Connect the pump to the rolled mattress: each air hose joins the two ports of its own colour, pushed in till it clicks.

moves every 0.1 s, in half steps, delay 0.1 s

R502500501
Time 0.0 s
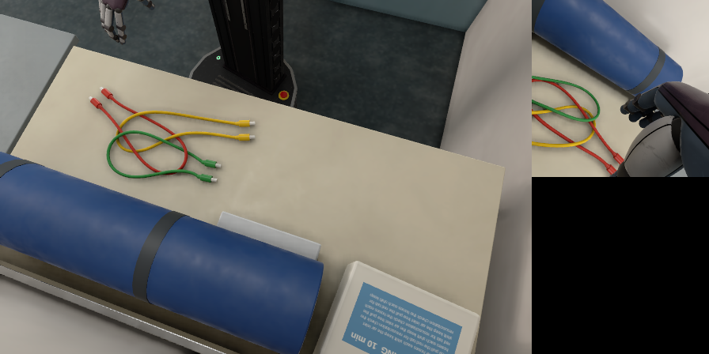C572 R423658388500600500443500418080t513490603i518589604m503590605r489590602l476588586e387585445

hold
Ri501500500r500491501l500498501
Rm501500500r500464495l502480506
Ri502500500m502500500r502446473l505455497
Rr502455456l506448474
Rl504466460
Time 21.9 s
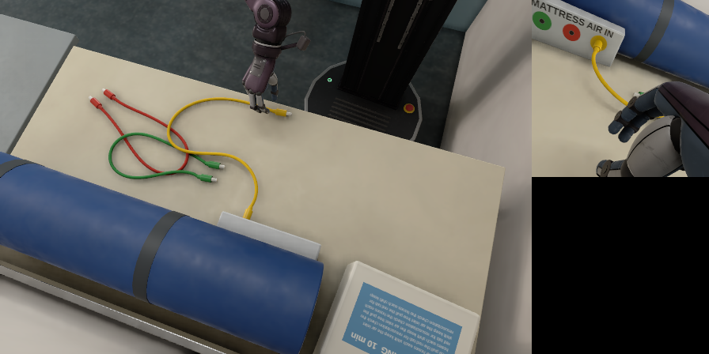C572 R489701366521596481448494415025t512520605i520559606m506559605r491534555l482533550e467639453

R483544536496470503500e502538556
R494532513
R499514502500496500500
hold
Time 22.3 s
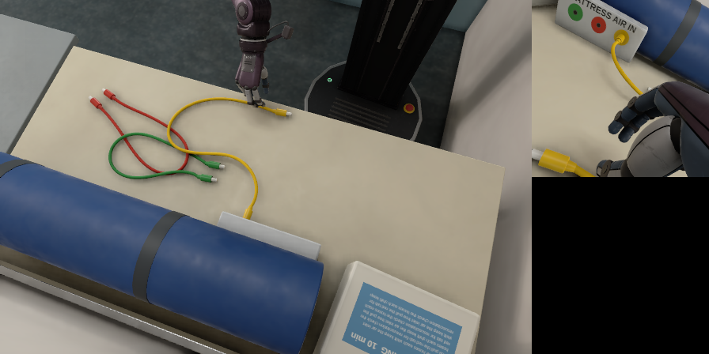C572 R487707371522596482460492409025t512520605i520559606m506559605r491534555l482533550e468644460

R502500501
hold
R510506498
R522516495502498501500
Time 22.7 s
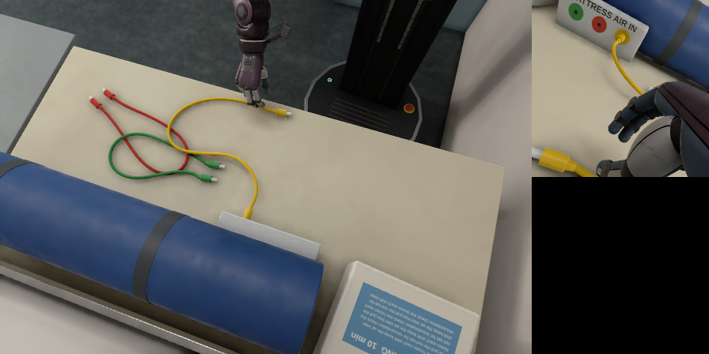C572 R487708371522596482460493409025t512520605i520559606m506559605r491534555l482533550e468644460

R533528491502496501500
R540540490
R535548492500496500500
R524552496e501538485
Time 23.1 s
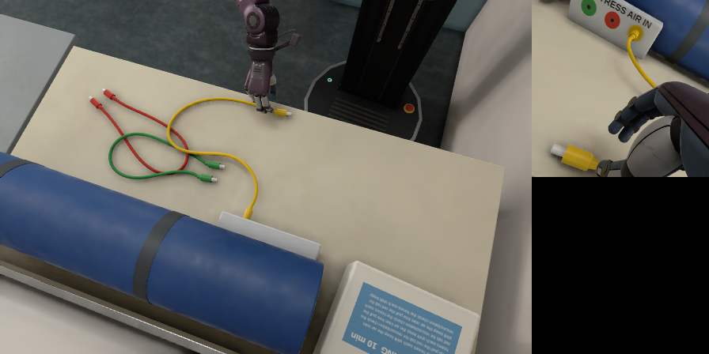C572 R494715369523596484462493408025t512520605i520559606m506559605r491534555l482533550e467646454

R510546498e502538492
R504536502
R503520499
hold
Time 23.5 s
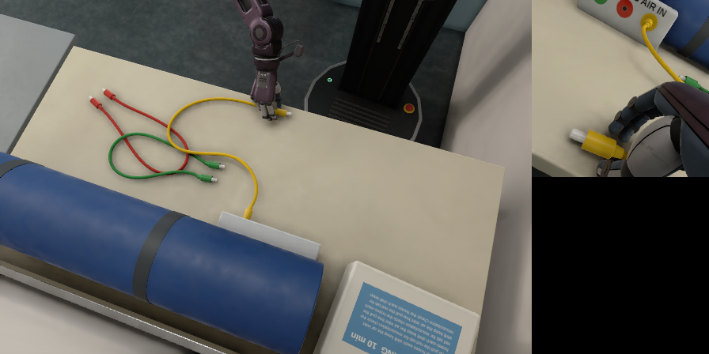C572 R495723369523596484463493407026t512520605i520559606m506559605r491534555l482533550e467652452

hold
R500504500
Rt501506500i500494500m500495500
hold
Ri500494500m500495500
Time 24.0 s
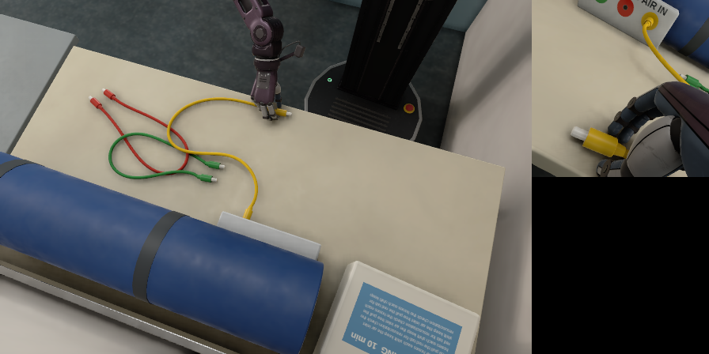C572 R495723369523596484463493407019t513523605i520555606m506555605r491534555l482533550e467652452

Rt500506500i500494500m500495500
Rt499506500i500494500m500495500
Rt499501500i500499500m500495500
Rm500494500
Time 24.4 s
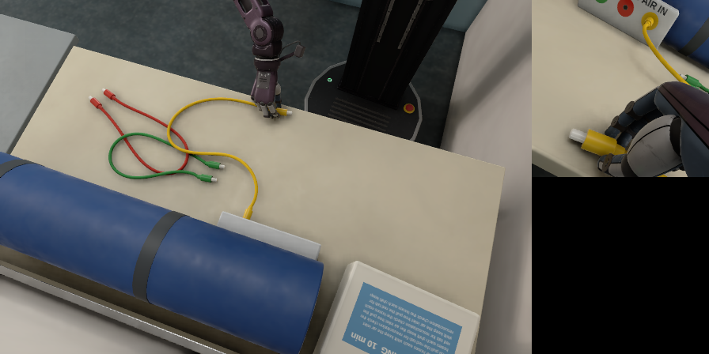C572 R495723369523596484463493407013t513525606i520551606m506550606r491534555l482533550e467652452

R501504498t500508498i499494498m500498499
Rt501517495i498489497m499494497r500500499l501500499
Rt502525491i498486496m499492495r500500497l501500498
Rt502527490i498486495m499490495
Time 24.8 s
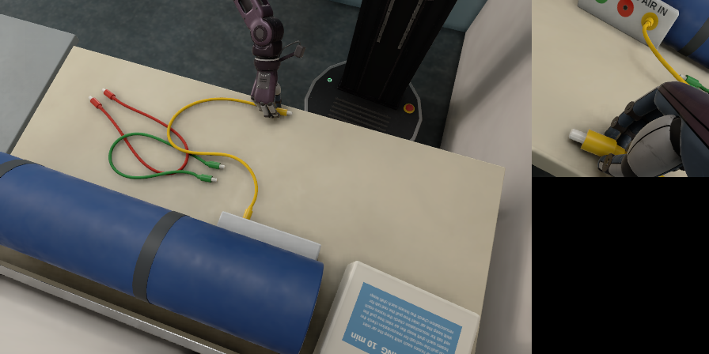C572 R495723369523596484463493407011t513526605i520550606m505549605r491534554l482533549e467652452

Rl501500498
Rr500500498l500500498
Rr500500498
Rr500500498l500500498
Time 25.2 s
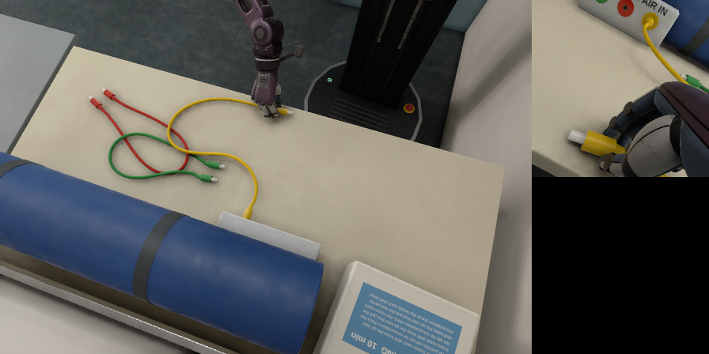C572 R495723369523596484463493407010t512526605i522549606m505549605r492534551l482533546e467652452

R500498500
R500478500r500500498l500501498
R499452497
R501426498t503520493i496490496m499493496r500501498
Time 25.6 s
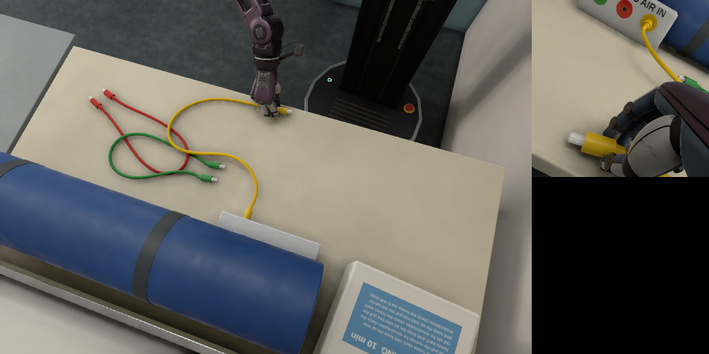C572 R495719369523596484463493407010t511526605i522549606m506549605r492534549l482534544e467650454

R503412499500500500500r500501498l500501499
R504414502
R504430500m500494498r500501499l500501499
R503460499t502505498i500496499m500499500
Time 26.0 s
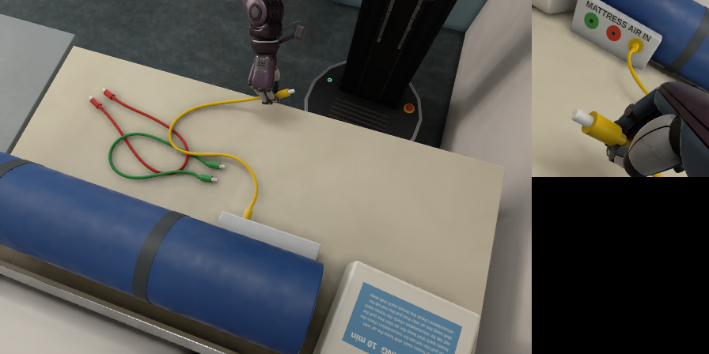C572 R495703369523596484463493407000t512538601i519544604m505544602r492535548l482535543e467645458

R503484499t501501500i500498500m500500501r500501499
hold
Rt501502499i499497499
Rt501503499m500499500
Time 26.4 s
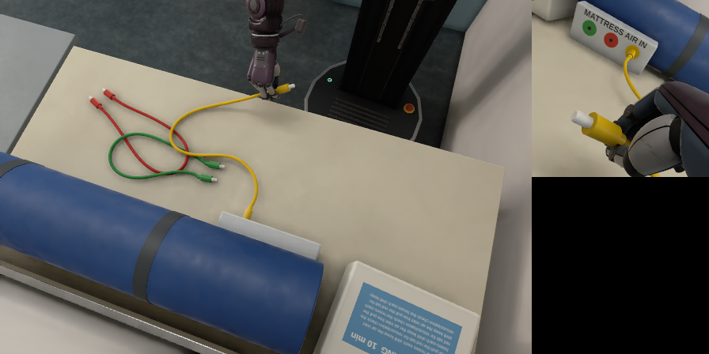C572 R495701369523596484463493407000t513537602i519544605m505545604r492536547l482535543e467644458

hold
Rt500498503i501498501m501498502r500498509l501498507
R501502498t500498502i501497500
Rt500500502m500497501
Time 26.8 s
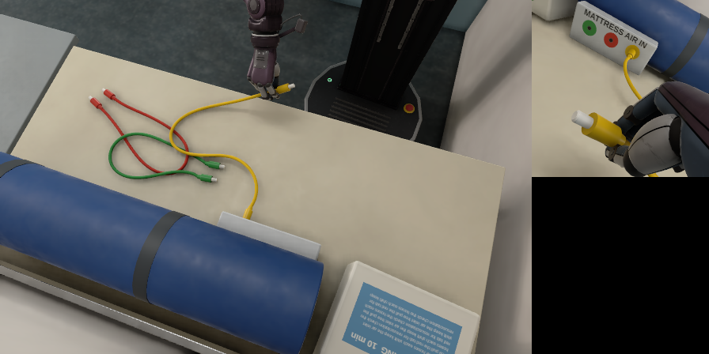C572 R495701369523596484463493407000t512535604i521544606m505543605r492534553l482533548e467644458

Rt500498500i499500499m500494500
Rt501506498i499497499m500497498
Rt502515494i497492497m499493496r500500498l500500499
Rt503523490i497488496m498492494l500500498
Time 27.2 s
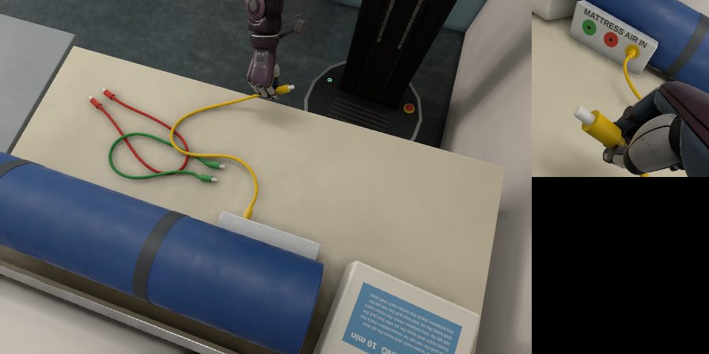C572 R495701369523596484463493407000t513535604i520542605m505540605r492534555l482533550e467645458

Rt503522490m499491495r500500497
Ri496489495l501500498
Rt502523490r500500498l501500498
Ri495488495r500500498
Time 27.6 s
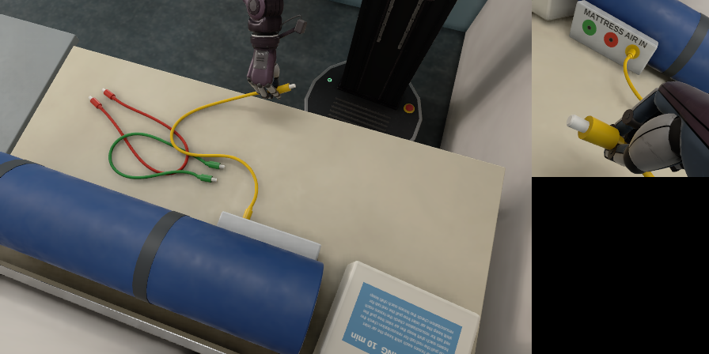C572 R495701369523596484463493407000t512537604i518542605m503538604r492534552l483533547e467645458

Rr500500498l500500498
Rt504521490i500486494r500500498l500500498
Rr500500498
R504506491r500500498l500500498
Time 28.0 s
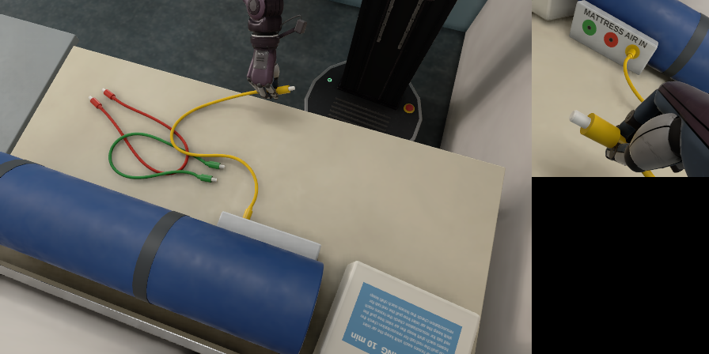C572 R495701369523596484463493407000t512537604i519543606m503538604r492534550l483533545e467645458

R507520477r500501498l500501499
R508538460l500501499
R508550446
R510560447r499501499l500501499e502516430
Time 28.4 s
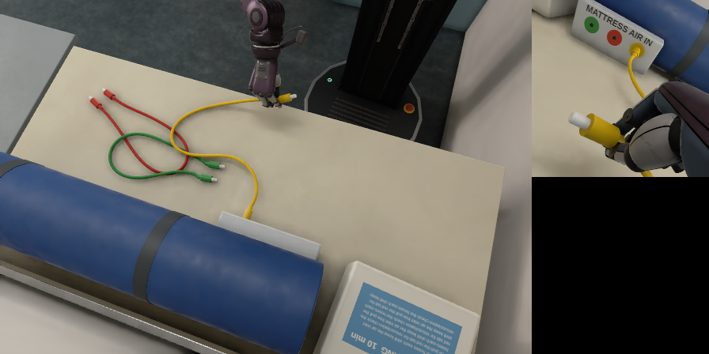C572 R496708362523596484463494407000t512538604i520542605m503538603r492534548l482534544e467646449

R508566460
R507562477
R502550490r500501499
R504532497t502517492i497490496m501495497r500501500
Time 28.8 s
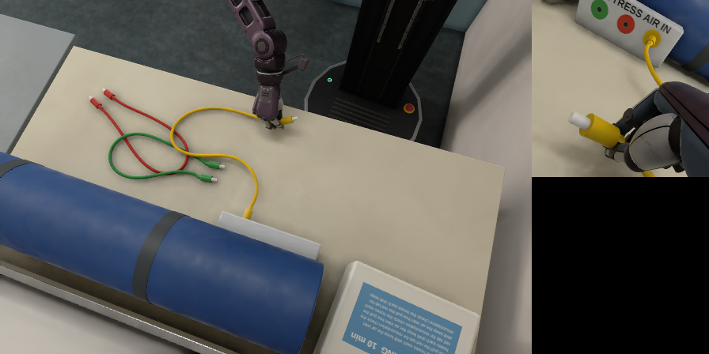C572 R497720356523596484463494407000t512538604i520542605m503538603r491535547l482535543e468651440

Rt501504497i499501499m502504500r500500501l500500501
Rt500487501i501513501m501516502r500498506l501499504
Rt500482501i500518501m501520502r500498507l501498507
Rt499480502i501516500m501518502
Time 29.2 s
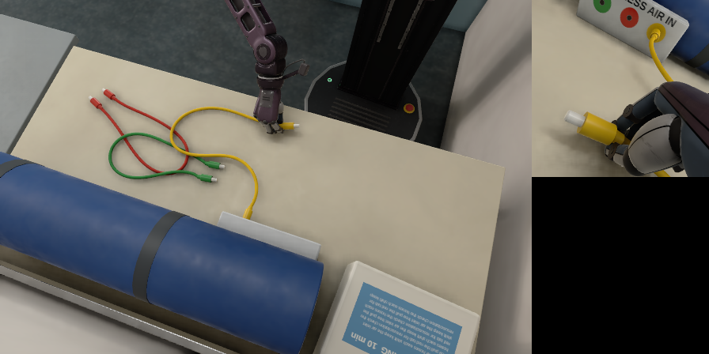C572 R497722356523596484463493407009t513529604i521552606m504550605r492534552l482534546e468652440

Rt500489500i499508499r500500503
Rt500496500m501504500
Rr500500501
hold
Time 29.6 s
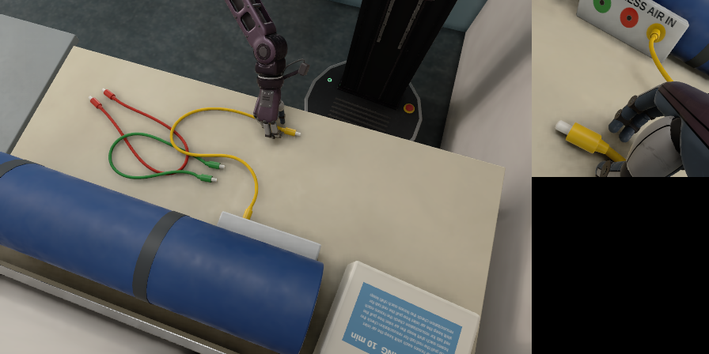C572 R497721356523596484463493407028t513519604i520560605m505560605r492534555l483533550e468652440

hold
hold
hold
R510500498500506500500
R518500495500510500500
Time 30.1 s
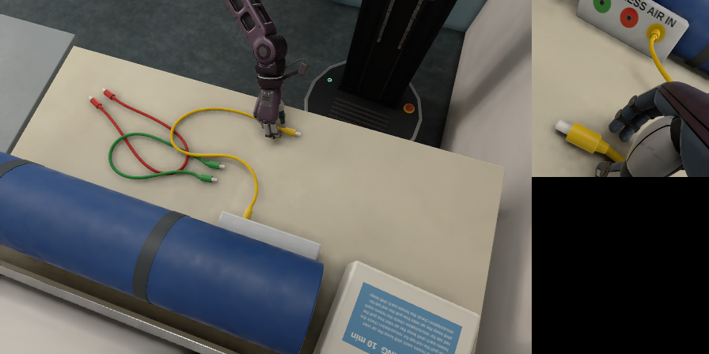C572 R497721356523596484463493407028t513519605i520560605m505560605r492534555l483533550e468653439

R521502492500512500500
R520502494500510500500
R514504498500508500500
R507504499
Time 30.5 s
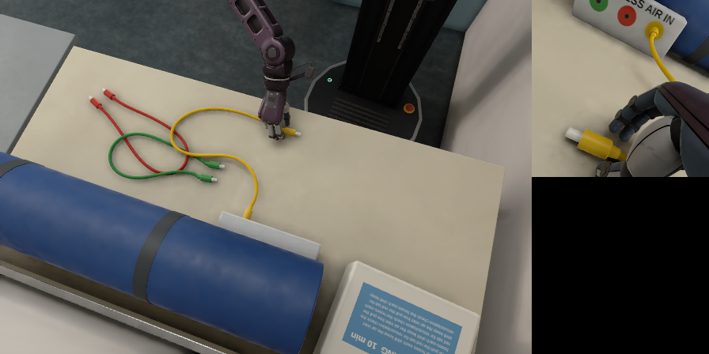C572 R500722355522596482456493411028t513519605i520560605m505560605r492534555l483533550e469655437

R504504500
hold
hold
Rt500506500i500495500m500495500
hold
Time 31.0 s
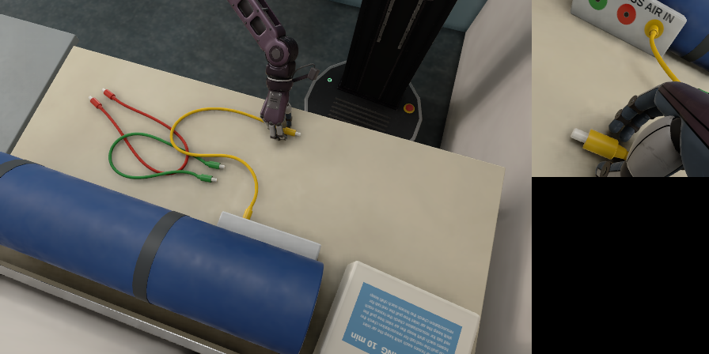C572 R501723355522596482455493411028t512519605i520560605m505560605r492534555l483533550e469655436

Rm500495500
Rt500505500i500495500m500495500
Rt500505500i500495500m500495500
Ri500495500m500495500
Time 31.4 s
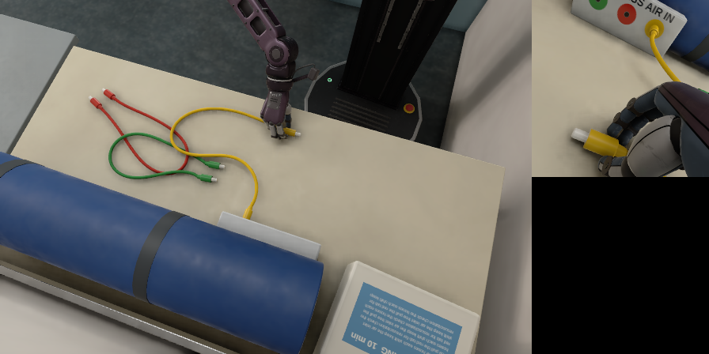C572 R501723355522596482455493411015t513525605i520554605m505553605r492534555l483533550e469655436

Rt500500499i499500500m500494500
Rt500505498i499497499m500498499
Rt501514496i499494498m500495497r500500498l500500499
Rt502523492i499490496m499493495l500500498
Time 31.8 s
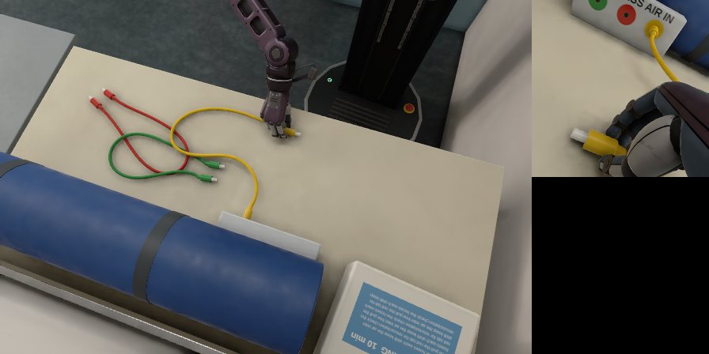C572 R501723355522596482455493411013t513526604i520552605m506550606r492534555l483533550e469655437

Rt503524491i498488496m499490495r500500497
Rl501500498
Rt503522491r500500498l501500498
Rr500500498
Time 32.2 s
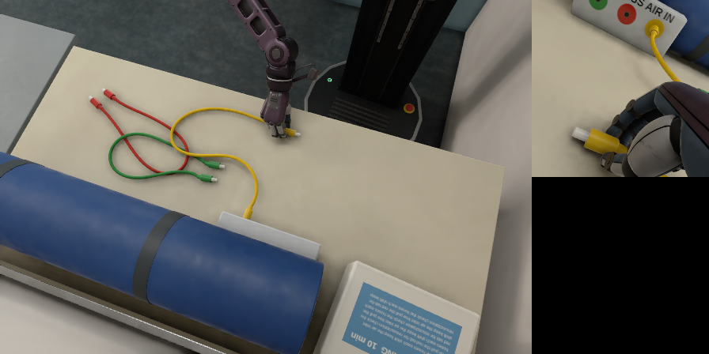C572 R501723355522596482455493411010t512528604i520552605m505551605r492534553l483533548e469655437

Rr500500498l500500498
hold
R500486500r500500498l500500498
R500462500
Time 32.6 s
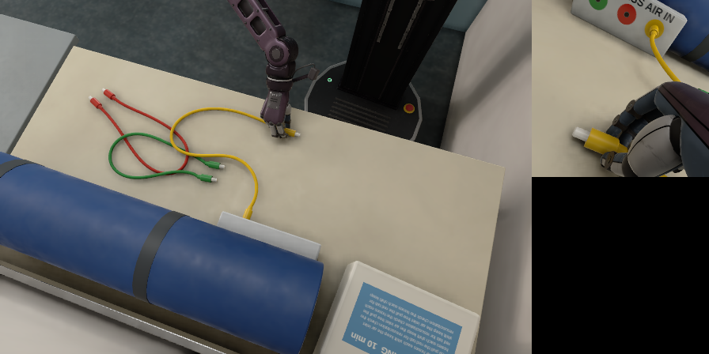C572 R501722355522596482455493411010t512528604i520552605m505551605r492533550l482533545e469655437

R503436499
R504416500r500501498l500501499
R504414502
R502420501
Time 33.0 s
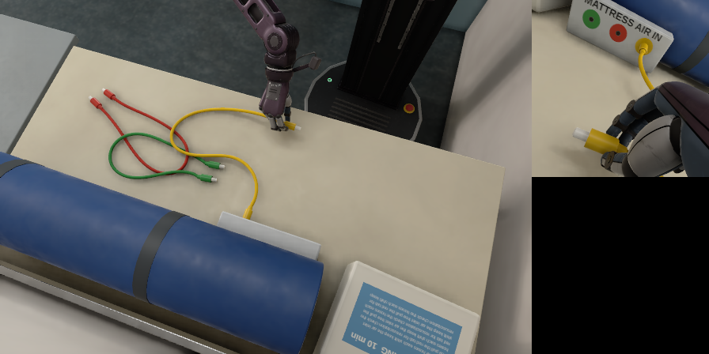C572 R501708355522596482455493411010t512528604i520552606m505551605r492534548l482534544e468648439

R502444501
R503472499e500480504
hold
hold
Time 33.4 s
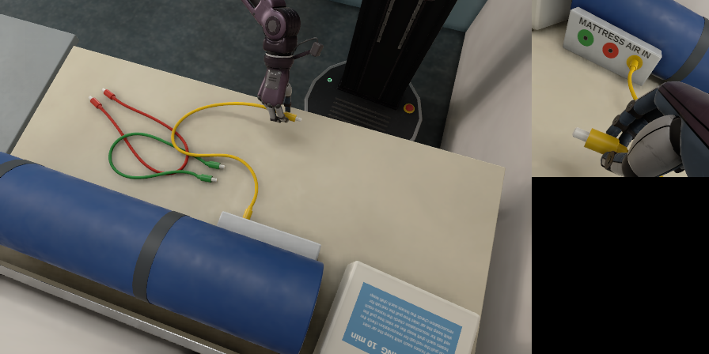C572 R501700355522596482455493411010t512528604i520552606m505551605r492534548l482534544e468644440

R502500501
B501500501
B507505509
B517515522
B527527537
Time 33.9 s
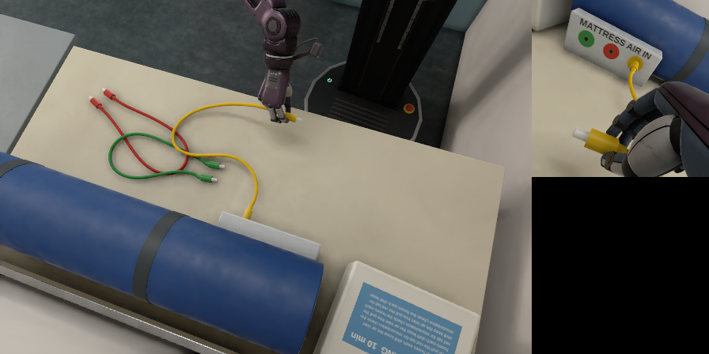C572 R502700352522596482456493410010t512528604i520552606m505551605r492534548l482534544e469644433

B535535549
B539539555
B539538554
B535534548
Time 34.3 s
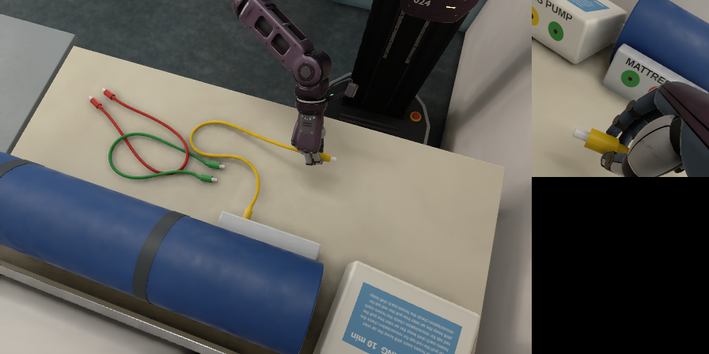C572 R526701319524596486470494405010t512528604i519552606m505551605r492534548l482534544e481644394

B527526538
B515515523
R498496508498500499500
hold
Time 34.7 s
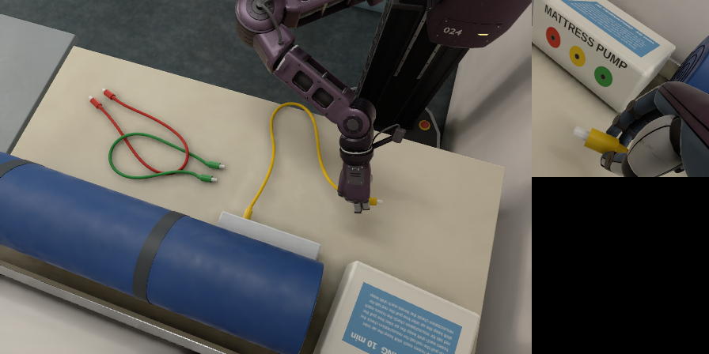C572 R544701300525596489479494402010t513528604i519552606m505550605r492534548l482534544e489644376

hold
hold
hold
hold
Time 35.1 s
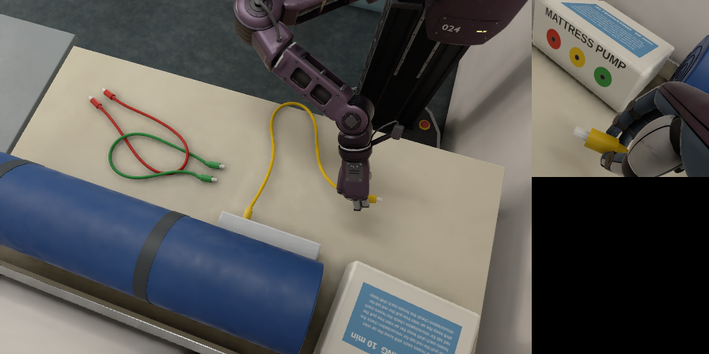C572 R543700302526596488479493402010t513528604i519552606m505550605r492534548l482534544e489644376

hold
hold
R507496494504510500500
R515492487510522498500
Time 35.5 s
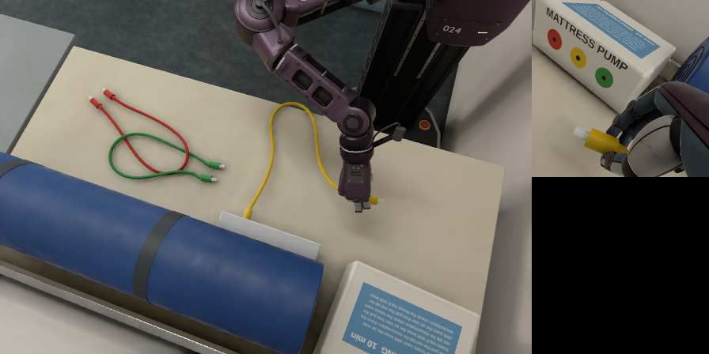C572 R543700302526596488479493403010t513528604i519552606m505550605r492534548l482534544e489644375

R521492479515536496500
R525494474519548493500
R527496471522554491500
R531498468522558486500e550478428
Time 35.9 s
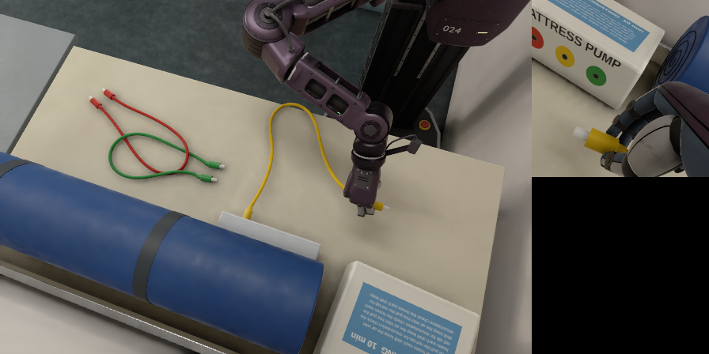C572 R547699297527596491454505412010t513528604i519552606m505550605r492534548l482534544e496642364

R531500468521560483500e554458433
R530498470519558483500e561450436
R529498472518558482500e561444447
R527498471516560481500e558462452
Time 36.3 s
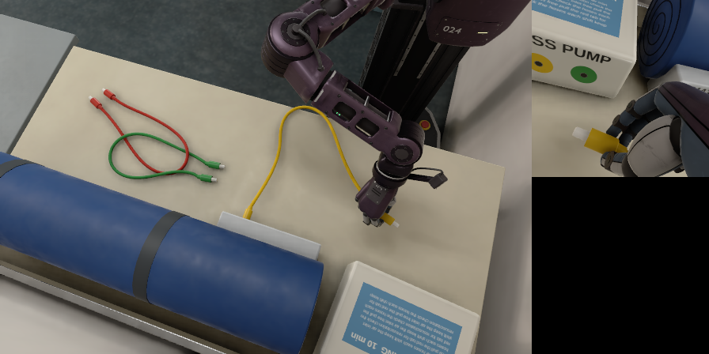C572 R553699291535594493425523438010t513528604i519552606m505550605r492534548l482534544e507633351

R528498469512560479500e550482460
R529500472511558477500e544486468
R529500472508558475500e541494471
R529500472505560476500e534502476
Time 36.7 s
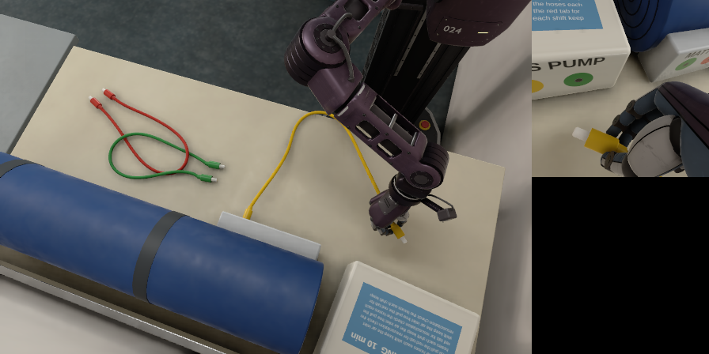C572 R558699285544588485412540475010t513528604i519552606m505550605r492534548l482534544e517630344

R531500473503560475500
R530502474501558474500
R530504474497558474500
R532506475494558475500
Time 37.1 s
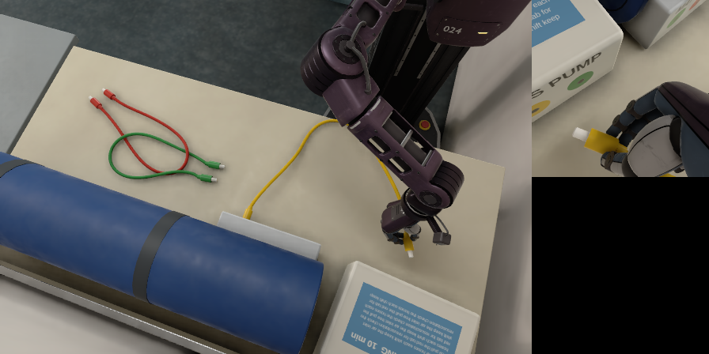C572 R564699278549580467418556512010t512528604i519552606m505550605r492534548l482534544e522633340

R531512477491556476500
R528518478491552478500
R521528483492538483500
R516532490494526490500
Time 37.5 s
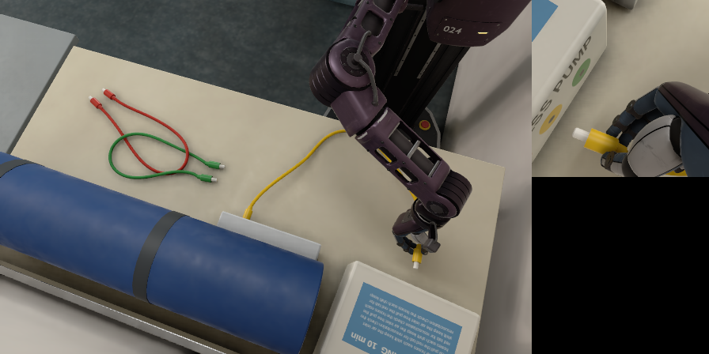C572 R569702273545570445437569536010t512528604i519552606m505550605r492534548l482534544e525638337

R509522495
R504508500498504499500
hold
hold
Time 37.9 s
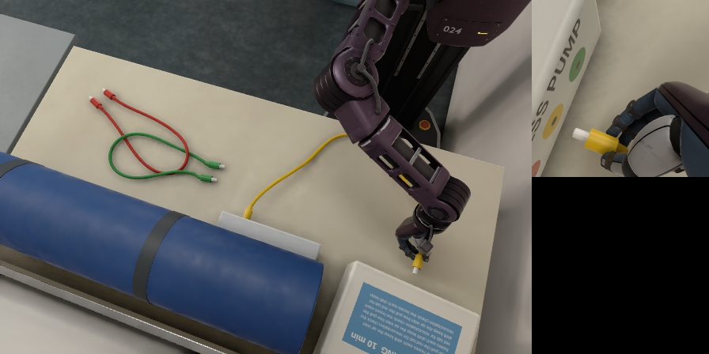C572 R570706271543568440442571539010t512528604i519552606m505550605r492534548l482534544e526639337

hold
hold
hold
R503498504
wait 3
R502508496503500499500
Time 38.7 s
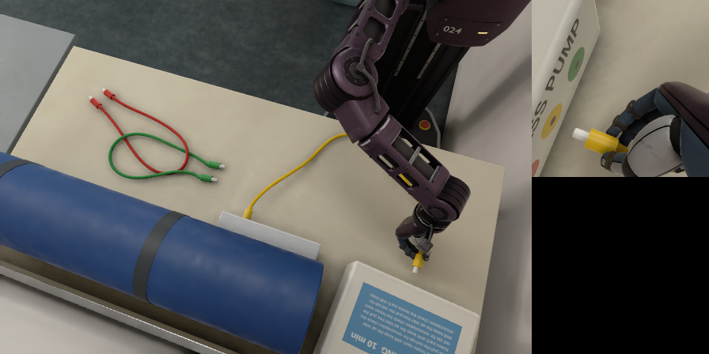C572 R570706272543568440442571539010t512528604i519552606m505550605r492534548l482534544e526639337

R500516491505500498500
R499524484506500496500
R496524480506500496500
R494516480
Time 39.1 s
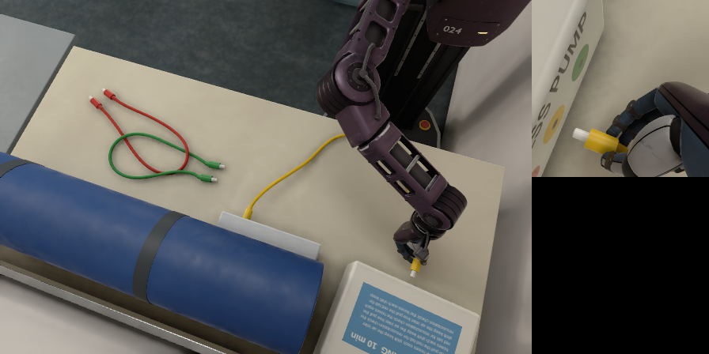C572 R569710269544569443443571542010t512528604i519552606m505550605r492534548l482534544e528643336

R493508481
R496500485
R496498489
R495498491
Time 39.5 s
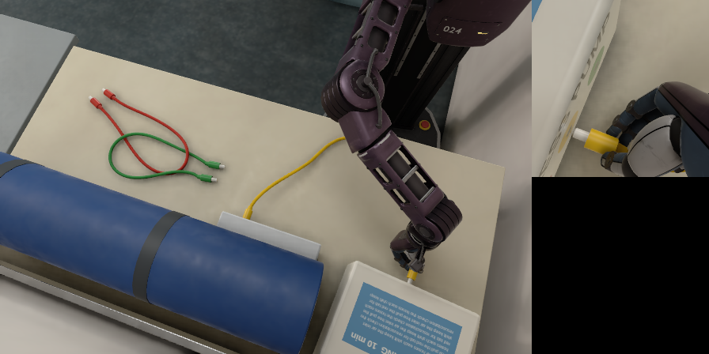C572 R568711265544569443443571542010t512528604i519552606m505550605r492534548l482534544e530645335

R497500492
R498500490
R497500492
R498498495
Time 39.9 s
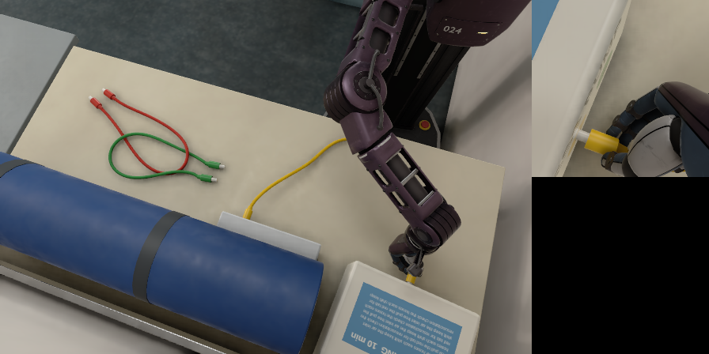C572 R567711264544570444443571543010t512528604i519552605m505551605r492534548l482534544e531646334

hold
hold
hold
R501498494t504525489i498486495m499488494r500501499l500501499
R500498491t504526489
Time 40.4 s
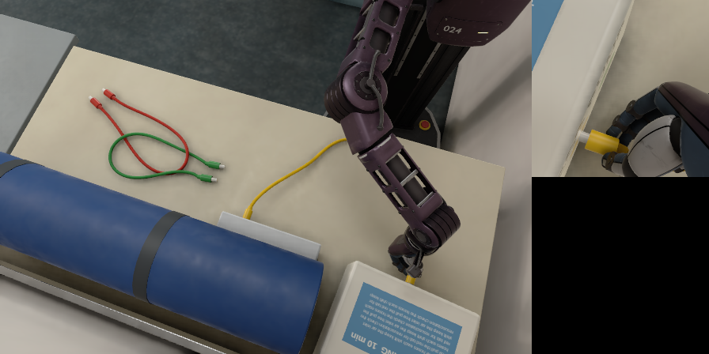C572 R567711263544570444443571543010t511528604i519552605m505551605r492534548l482534544e531646334

R499498488m500487494
R499498488501500503500r499501500
R499496488504500511500
R502496487507500519500
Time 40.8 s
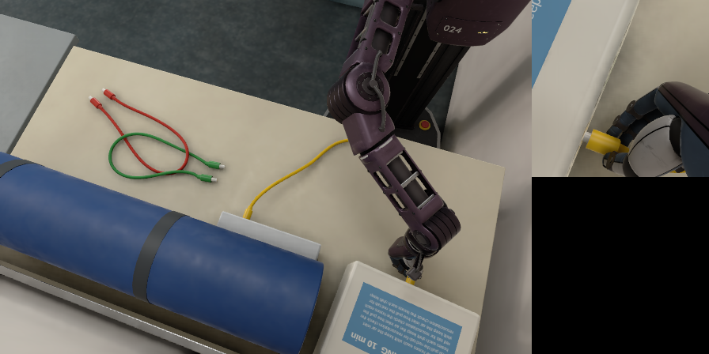C572 R567711262544571444443570543010t511529604i519552606m506551605r492535547l482535543e533646333

R502494486509500524500
R502496486510500525500
R502496486509500527500
R502498486509500527500e569498484
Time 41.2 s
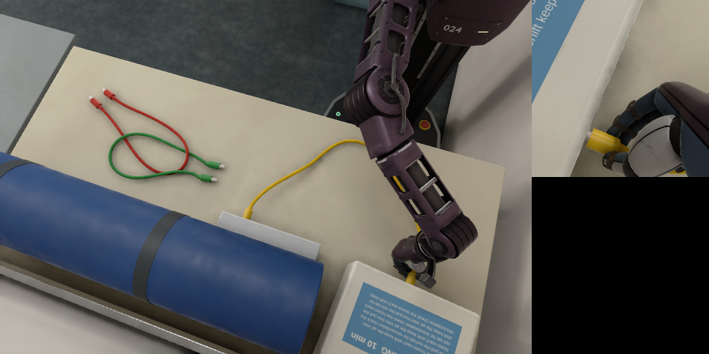C572 R567711262533580450433557548010t511529604i519553606m506551605r491536547l482535543e543646330

R502498486509500527500
R502498486511500528500
R502502487512500526500
R501504489510500525500
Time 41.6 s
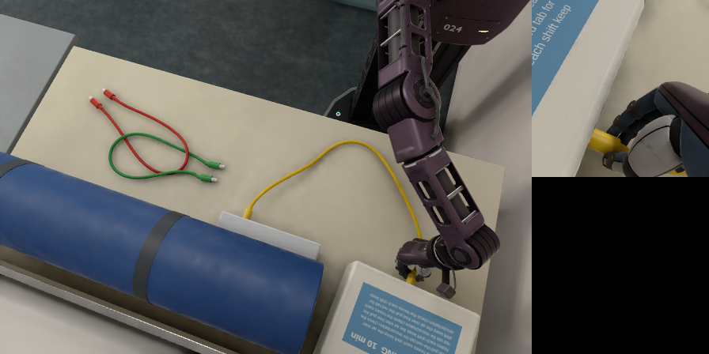C572 R567711261518589457424540552010t511530604i519553606m506551605r491536547l482535543e558648328

R502500487505500518500
hold
R499500488
hold
